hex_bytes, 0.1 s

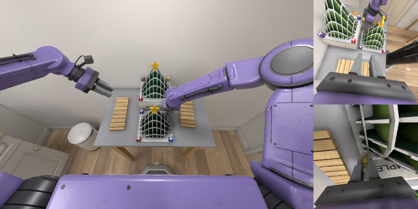R 81 575 363, 0 97 25, -100 0 1, 18. L -225 370 338, 65 76 0, 0 1 -100, 24. Base. Head 0 54. Camera 1502, 0 81 58, 100 0 0

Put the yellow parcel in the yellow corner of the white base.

7FF8078178007F2800D99800800800800800800BEC800800800800800
